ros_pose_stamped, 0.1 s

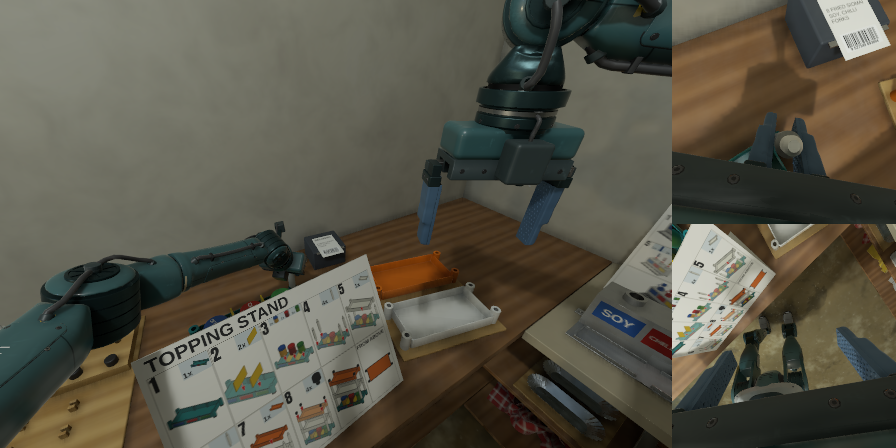R 383 -163 1264, 0 0 -100, 0 -100 0, 110. L 709 131 919, 57 -9 -82, -16 -99 -1, 18. Base. Camera 119 1 1432, 86 1 -51, 1 -100 0
right_pose: {position: {x: 0.3832, y: -0.1627, z: 1.2638}, orientation: {x: -1.000, y: 0.000, z: 0.000, w: 0.000}}
right_gripper: {position: 0.1100}
left_pose: {position: {x: 0.7087, y: 0.1307, z: 0.9191}, orientation: {x: 0.951, y: -0.079, z: 0.300, w: 0.021}}
left_gripper: {position: 0.0180}
base: {forward: 0.0000, left: 0.0000, turn_left: 0.000}

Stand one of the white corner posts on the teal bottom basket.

right_pose: {position: {x: 0.3828, y: -0.1626, z: 1.2640}, orientation: {x: -1.000, y: 0.000, z: 0.000, w: 0.000}}
left_pose: {position: {x: 0.7087, y: 0.1307, z: 0.9171}, orientation: {x: 0.951, y: -0.078, z: 0.300, w: 0.020}}
left_gripper: {position: 0.0014}
base: {forward: -0.0001, left: 0.0001, turn_left: 0.000}
